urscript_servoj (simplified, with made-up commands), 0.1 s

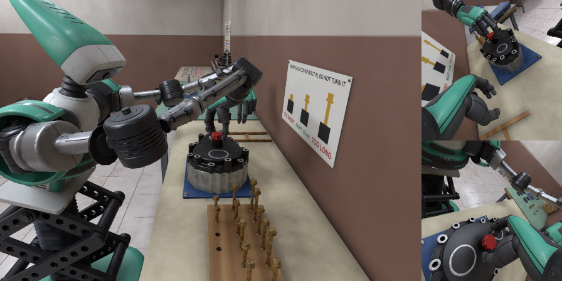R joints 121 25 -84 71 132 -92 -69, 538 -24 147, 1 -1 -100, -52 85 -1, 45, tips 15 17 124, 24 77 125, 6 77 125, -10 40 66, -22 39 60. L joints 105 32 -54 49 100 -103 -67, 647 225 119, -1 2 -100, 0 100 2, 30, tips 15 -24 124, 24 -69 125, 6 -69 125, -10 -40 66, -21 -39 60. Torso joints 115. Base. Camera 485 -762 429, 4 92 -38, 100 -4 1
right: servoj([2.1047, 0.4340, -1.4618, 1.2361, 2.3038, -1.6120, -1.2034])
right: rq_move(136)
right: set_thumb([0.015, 0.017, 0.124])
right: set_index([0.024, 0.077, 0.125])
right: set_middle([0.006, 0.077, 0.125])
right: set_ring([-0.010, 0.040, 0.066])
right: set_little([-0.022, 0.039, 0.060])
left: servoj([1.8269, 0.5629, -0.9340, 0.8627, 1.7475, -1.8049, -1.1762])
left: rq_move(176)
left: set_thumb([0.015, -0.024, 0.124])
left: set_index([0.024, -0.069, 0.125])
left: set_middle([0.006, -0.069, 0.125])
left: set_ring([-0.010, -0.040, 0.066])
left: set_little([-0.021, -0.039, 0.060])
set_torso([0.115])
set_base([0.000, 0.000, 0.0000])

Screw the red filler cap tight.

right: servoj([2.0901, 0.2542, -1.4537, 0.9927, 2.3115, -1.8945, -1.5807])
right: rq_move(134)
right: set_index([0.024, 0.076, 0.125])
right: set_middle([0.006, 0.076, 0.125])
right: set_ring([-0.010, 0.041, 0.066])
right: set_little([-0.021, 0.039, 0.060])
left: servoj([1.8204, 0.5635, -0.9348, 0.8634, 1.7478, -1.8019, -1.1781])
left: set_thumb([0.015, -0.025, 0.124])
left: set_ring([-0.010, -0.041, 0.066])
left: set_little([-0.021, -0.039, 0.059])
set_torso([0.116])
set_base([0.000, 0.000, 0.0003])
